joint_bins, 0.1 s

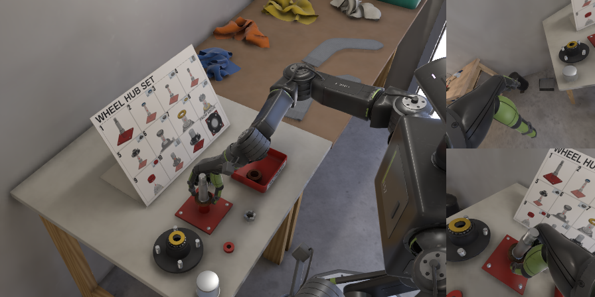R joints 83 32 -87 105 -134 77 -80, 546 -54 65, 9 29 -95, 96 -29 0, 29, tips 15 15 124, 15 76 125, 7 43 69, -10 41 62, -21 40 56. L joints 50 73 -11 122 78 -100 34, 400 362 224, 0 0 -100, -100 0 0, 96, tips 15 12 123, 21 -106 124, 4 -106 125, -13 -107 122, -28 -104 102. Torso joints 339. Base. Camera 388 635 989, 10 -68 -72, -99 -15 0

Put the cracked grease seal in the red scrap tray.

131 128 130 128 131 130 127 39 128 128 128 128 128 128 128 128 128 128 128 128 128 128 128 128 128 128 128 128 128 128 255 128 128 128 128 128 128 128 128 128 128 128 128 128 128 128 128 128 128 128
